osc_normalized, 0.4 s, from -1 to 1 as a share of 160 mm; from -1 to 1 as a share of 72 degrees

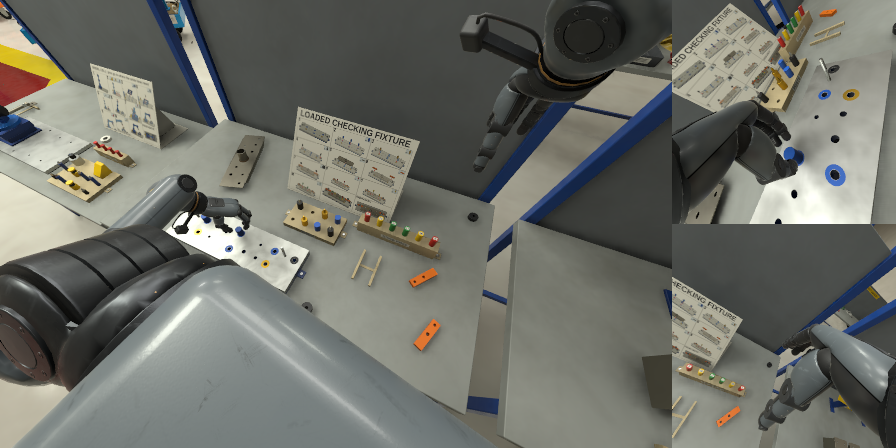R 505 12 487, 0 0 -100, 100 0 0, 96, tips 17 -13 122, 29 106 123, 6 107 125, -18 107 121. L 282 541 71, 0 0 -100, -85 52 0, 31, tips 16 -23 123, 26 -70 125, 6 -71 125, -13 -41 61. Base. Camera 109 40 729, 46 31 -83, 56 -83 0

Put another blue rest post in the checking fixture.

[0.000, 0.000, 0.000, 0.000, 0.000, 0.000, -1.00, 0.000, 0.000, 0.000, 0.000, 0.000, 0.000, 0.000, 0.000, 0.000, 0.000, 0.000, 0.000, 0.273, -0.348, 0.142, 0.000, 0.000, 0.000, 0.33, 0.000, 0.000, 0.000, 0.000, 0.000, 0.000, 0.000, 0.000, 0.000, 0.001, 0.009, 0.024, 0.000, 0.000, 0.000]
